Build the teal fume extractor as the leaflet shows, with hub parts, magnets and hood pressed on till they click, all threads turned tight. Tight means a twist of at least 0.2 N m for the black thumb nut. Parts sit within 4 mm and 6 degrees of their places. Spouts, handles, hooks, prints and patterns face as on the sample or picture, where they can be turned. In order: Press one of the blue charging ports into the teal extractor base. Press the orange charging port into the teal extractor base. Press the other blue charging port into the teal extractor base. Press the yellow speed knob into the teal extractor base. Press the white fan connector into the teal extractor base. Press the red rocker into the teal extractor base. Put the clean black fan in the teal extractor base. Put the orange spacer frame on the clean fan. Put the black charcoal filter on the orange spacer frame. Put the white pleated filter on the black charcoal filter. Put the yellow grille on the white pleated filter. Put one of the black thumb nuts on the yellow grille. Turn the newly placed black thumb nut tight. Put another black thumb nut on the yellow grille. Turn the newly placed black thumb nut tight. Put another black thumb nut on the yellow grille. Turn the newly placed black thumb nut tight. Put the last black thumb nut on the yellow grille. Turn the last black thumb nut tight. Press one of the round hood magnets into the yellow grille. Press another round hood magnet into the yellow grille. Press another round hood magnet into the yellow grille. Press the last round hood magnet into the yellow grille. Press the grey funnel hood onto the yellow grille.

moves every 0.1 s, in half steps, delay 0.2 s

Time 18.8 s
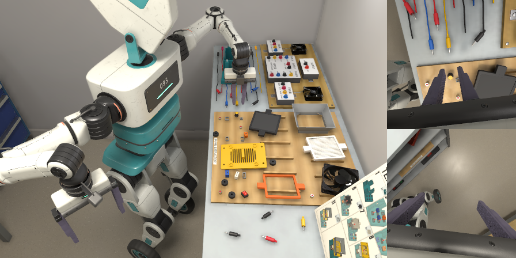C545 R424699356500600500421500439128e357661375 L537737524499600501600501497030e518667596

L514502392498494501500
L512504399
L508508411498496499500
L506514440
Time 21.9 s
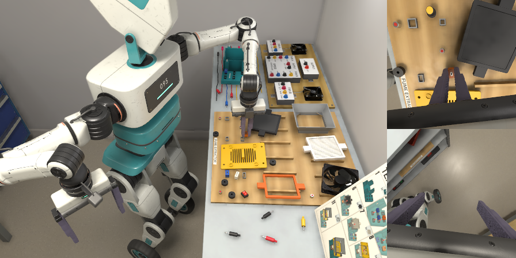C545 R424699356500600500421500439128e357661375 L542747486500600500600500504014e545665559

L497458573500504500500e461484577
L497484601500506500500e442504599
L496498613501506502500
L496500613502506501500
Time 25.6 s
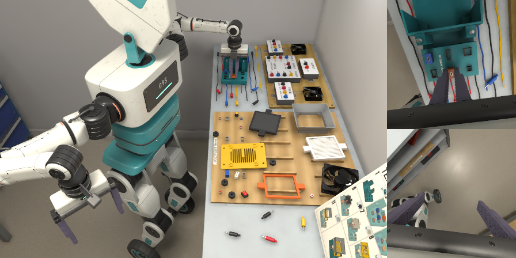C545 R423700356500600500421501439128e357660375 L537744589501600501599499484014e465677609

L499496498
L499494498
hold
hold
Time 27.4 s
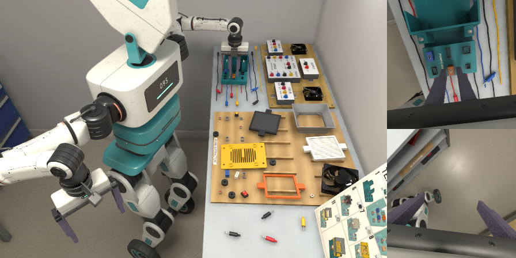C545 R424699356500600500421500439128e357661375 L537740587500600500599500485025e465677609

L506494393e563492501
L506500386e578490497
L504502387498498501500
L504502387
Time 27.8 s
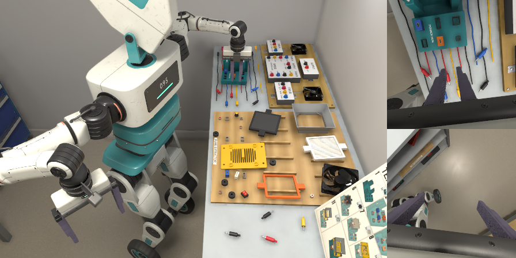C545 R424700356500600500421500439128e357661375 L539736567500600500599500485025e476677610

L502502385498498501500
L500502386
L500502386498498501500
L498502387498496501500
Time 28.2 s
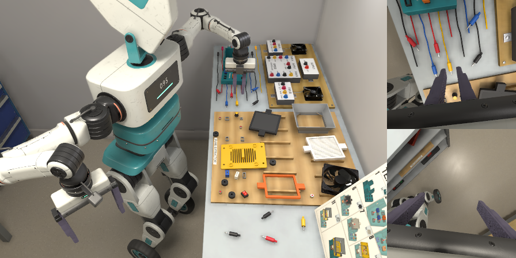C545 R424699356500600500421500439128e357661375 L539737542500600500599500487025e497672606

L498502387
L496500387e599470417
L496500387e592468404
L495500385498498499500
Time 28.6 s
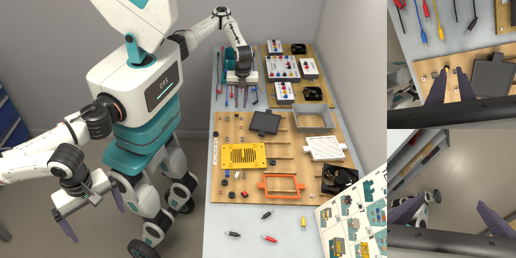C545 R424699356500600500421500439128e357661375 L539737517499600500599501488025e522666593

L491502386
L489502387498498501500
L488500387498498501500
L484502388e535490380
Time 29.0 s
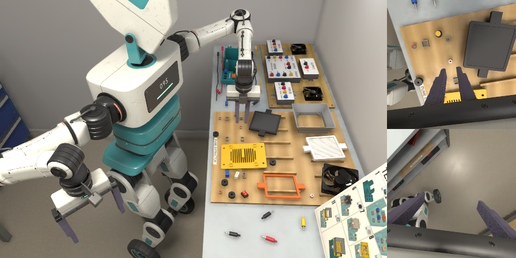C545 R424699356500600500421500439128e357661375 L537737492500600500599500489025e540660569

L480502389498498499500e524490383
L475500389e514494386
L470500390498498501500e505502382
L462502394e496502387
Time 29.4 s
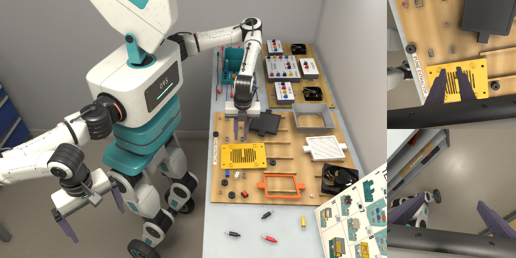C545 R424700356500600500421500439128e357661375 L533738468500600500600500491025e549658543

L456502400e488504395
L452504408e482506403
L451506420498498499500e479508415
Re500502500 L467514447e482508443
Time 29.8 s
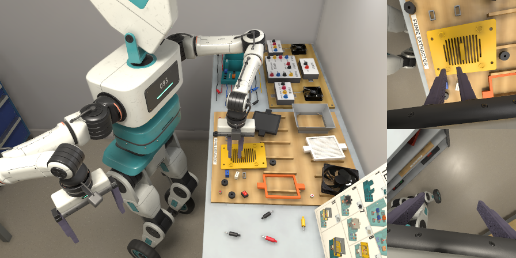C545 R424700356500600500421500439128e357661375 L524738445500600500600500492025e548658518

L484518471
L495512489
hold
L501500502500500500500
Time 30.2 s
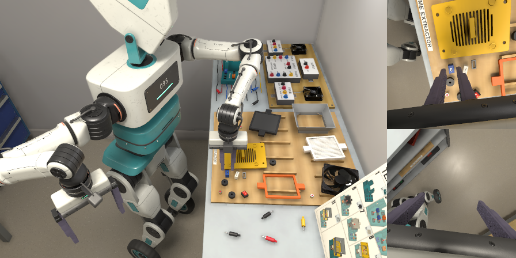C545 R424700356500600500421500439128e357661375 L518741434500600500600500493025e544660504

hold
L500502500
L500508500
L500518500
L500528500
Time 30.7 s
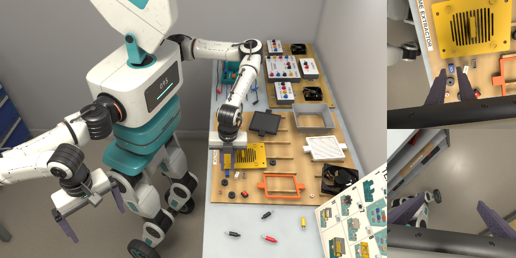C545 R424699356500600500421500439128e357661375 L518741434500600500600500493025e544660504

L500534500
L500530500
L500520500
L500508500
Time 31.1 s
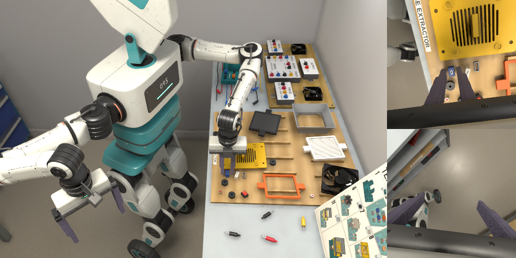C545 R424699356500600500421500439128e357661375 L518748435500600500600500493025e544663503

hold
L500500500500500500475
hold
hold
hold
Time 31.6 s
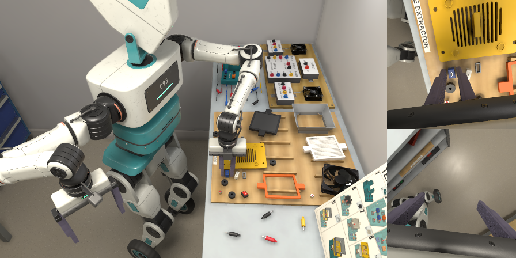C545 R424699356500600500421500439128e357661375 L518749435500600500600500493025e544665503

hold
hold
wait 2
L500488500
L501472504
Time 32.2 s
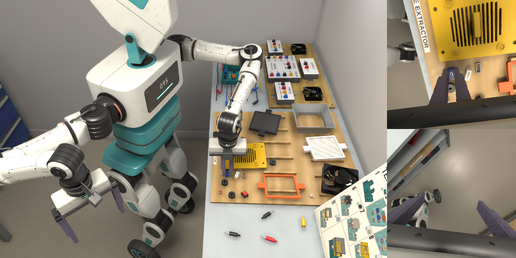C545 R424699356500600500421500439128e357661375 L518749435500600500600500493014e544665503

L506456521
L512450544
L518464574501502502500e521474575
L522484596e519478592
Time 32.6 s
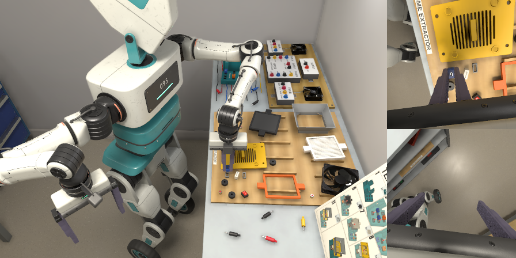C545 R424700356500600500421500439128e357661375 L519742438500600500600500493014e545662505

L525496605
L523498606502502499500
L523498606
L521500606502502499500
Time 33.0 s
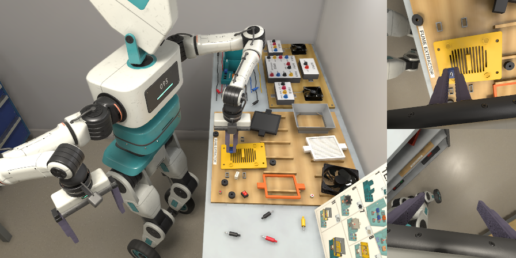C545 R424700356500600500421500439128e357661375 L524739458500600499600500492014e549658525

L521500606502502501500
L519500607e472500618
L519498607502502499500
L519498607
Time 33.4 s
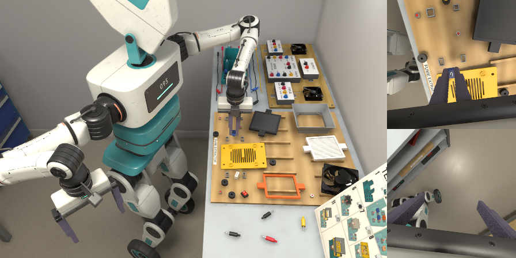C545 R424699356500600500421500439128e357661375 L528738481500600499600500490014e547659551

L517500607
L515498608
L515498608502502499500
L513498606
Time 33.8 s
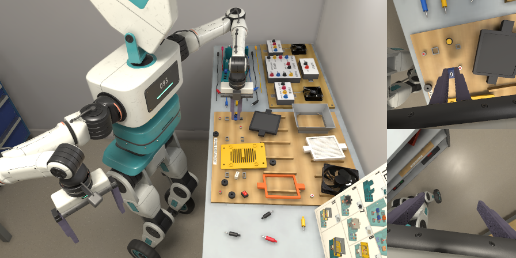C545 R424699356500600500421500439128e357661375 L532738505500600499599500489014e536661577

L511498607
L511500609502502501500
L509500609e390534553
L507498608502502499500
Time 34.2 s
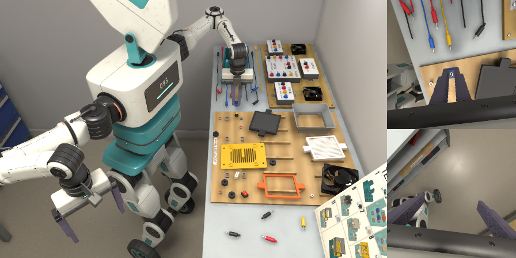C545 R424699356500600500421500439128e357661375 L535738528500600499599500488014e514667598

L503498607
L499498608
L494498607502502499500e405526510
L488498607
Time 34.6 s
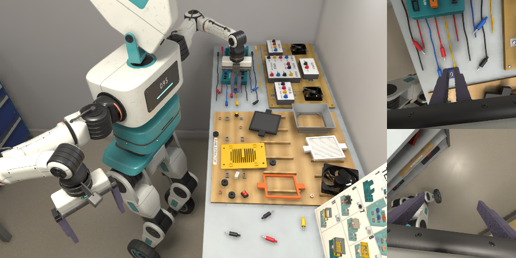C545 R424699356500600500421500439128e357661375 L536737552500600499599500487014e489674608

L482500607
L472500603502502499500
L470502593e424480494
L470504581e440478492
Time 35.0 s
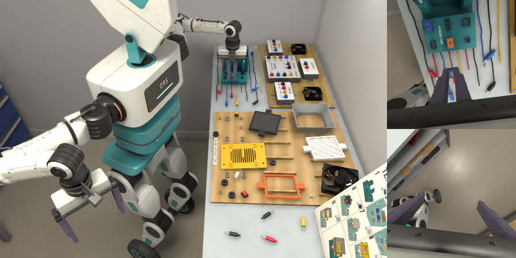C545 R424699356500600500421500439128e357660375 L532737575500600499599500486014e468679609

L478510556e462494492
L489516528
L496512509
L499504502
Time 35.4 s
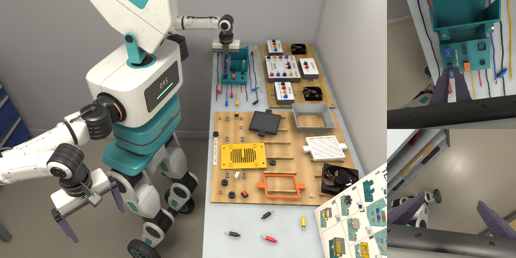C545 R424699356500600500421500439128e357661375 L527739590500600499599500485014e454676608

hold
hold
L501510498500502500500
L499518496
L499520498
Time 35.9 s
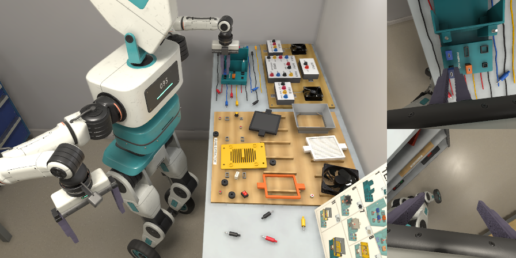C545 R424699356500600500421500439128e357661375 L526740591500600500599500485014e453676607

L500518500
L500520500
L500528500
L500530500
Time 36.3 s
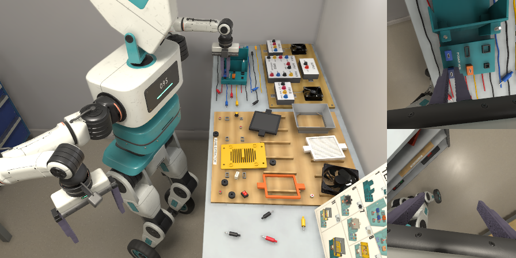C545 R424699356500600500421500439128e357661375 L526743591500600500599500484014e453676607

L500534500e499512498
L500536500
hold
hold
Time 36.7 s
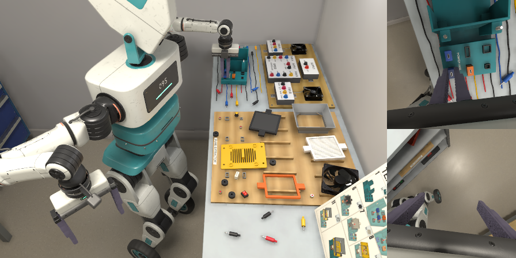C545 R423700356500600501421501439128e357660375 L526744591500600500599500484014e453677607

L500524500
L500514500
L500504500
L499496498
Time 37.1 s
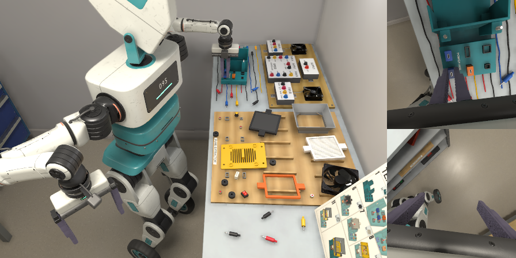C545 R423700356500600500421500439128e357660375 L526744591500600500599500484014e453677607

L501494498
hold
hold
hold
